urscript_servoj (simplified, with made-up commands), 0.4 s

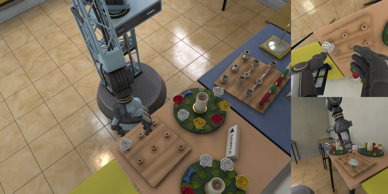R joints 47 33 18 115 -24 19 -75, 623 -344 959, 24 -12 -96, 44 90 0, 78, tips 0 -52 176, 30 49 178, 0 50 178, -30 49 178. Torso joints 543. Camera 999 -500 1825, -45 29 -84, 65 76 -9
servoj([0.8151, 0.5680, 0.3126, 2.0154, -0.4255, 0.3319, -1.3065])
rq_move(124)
set_thumb([0.000, -0.052, 0.176])
set_index([0.030, 0.049, 0.178])
set_middle([0.000, 0.050, 0.178])
set_ring([-0.030, 0.049, 0.178])
set_torso([0.543])

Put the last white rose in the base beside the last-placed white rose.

servoj([0.9021, 0.6383, 0.3227, 1.9642, -0.4441, 0.3175, -1.3877])
rq_move(123)
set_thumb([0.000, -0.053, 0.176])
